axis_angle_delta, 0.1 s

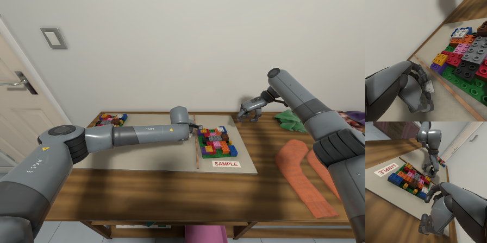R 679 -297 100, 0 1 -100, 4 100 1, 16, tips 17 23 108, 26 69 109, 6 44 75, -13 40 66. L 651 -1 15, 0 0 -100, -98 22 0, 14, tips 17 -24 108, 26 -66 110, 6 -44 75, -13 -40 67. Base. Head 3 38. Camera 137 4 506, 79 4 -61, 5 -100 0

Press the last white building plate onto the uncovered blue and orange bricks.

right position: 0.0 0.0 0.0; rotation: 0.90 0.41 0.10 0.1; gripper: 1.6; thumb: 0.0 0.0 0.0; index: 0.0 0.0 0.0; middle: 0.0 0.0 0.0; ring: 0.0 0.0 0.1
left position: 0.0 0.0 -0.1; rotation: -0.03 -0.57 0.82 0.2; gripper: 1.2; thumb: 0.0 -0.2 -0.2; index: 0.0 0.3 -0.3; middle: 0.0 0.0 -0.3; ring: 0.0 0.0 -0.3
base: 0.0 0.0 0.0
